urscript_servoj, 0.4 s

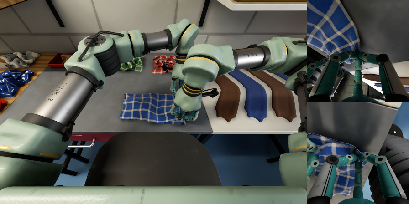R joints 99 34 -90 134 -117 107 85, 346 -118 807, 1 0 -100, -94 33 -1, 4, tips 0 -11 143, 9 3 142, -8 5 142. L joints 95 -6 -90 65 -104 113 27, 450 -129 815, -29 -8 -95, 95 -15 -28, 2, tips 0 10 144, 8 -3 142, -7 -3 142. Torso joints 176. Base. Head 0 52. Camera 101 -2 1205, 62 0 -79, 0 -100 0
servoj([1.7256, 0.5915, -1.5773, 2.3383, -2.0379, 1.8723, 1.4823]) # right
rq_move(249) # right
set_thumb([0.000, -0.011, 0.143]) # right
set_index([0.009, 0.003, 0.142]) # right
set_middle([-0.008, 0.005, 0.142]) # right
servoj([1.6612, -0.1125, -1.5764, 1.1360, -1.8195, 1.9641, 0.4789]) # left
rq_move(251) # left
set_thumb([0.000, 0.010, 0.144]) # left
set_index([0.008, -0.003, 0.142]) # left
set_middle([-0.007, -0.003, 0.142]) # left
set_torso([0.176])
set_base([0.000, 0.000, 0.0000])
set_head([-0.0015, 0.8990])

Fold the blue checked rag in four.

servoj([1.7817, 0.5821, -1.5339, 2.3326, -1.9884, 1.9045, 1.4743]) # right
rq_move(230) # right
set_thumb([0.000, 0.007, 0.131]) # right
set_index([-0.016, -0.009, 0.122]) # right
set_middle([0.017, -0.009, 0.122]) # right
servoj([1.7034, -0.0993, -1.5660, 1.1614, -1.8122, 1.9812, 0.4870]) # left
rq_move(224) # left
set_thumb([0.000, -0.010, 0.130]) # left
set_index([-0.017, 0.010, 0.122]) # left
set_middle([0.017, 0.010, 0.122]) # left
set_base([0.000, 0.000, -0.0004])
